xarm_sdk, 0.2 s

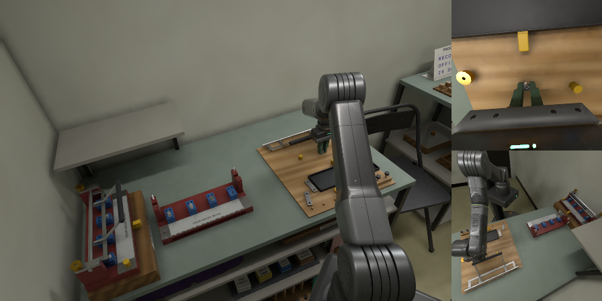R 342 -606 25, 0 0 -100, 59 81 0, 13. Base. Camera 107 386 851, 47 -62 -63, -84 -54 -10
arm.set_servo_cartesian([341.7, -606.3, 24.5, 179.8, -0.1, 143.9])
arm.set_gripper_position(100)
base.move(0.0, 0.0, 0.0)

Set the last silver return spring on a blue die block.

arm.set_servo_cartesian([347.2, -595.6, 45.5, 179.8, 0.0, 143.9])
arm.set_gripper_position(1)
base.move(0.0, 0.2, 0.0)
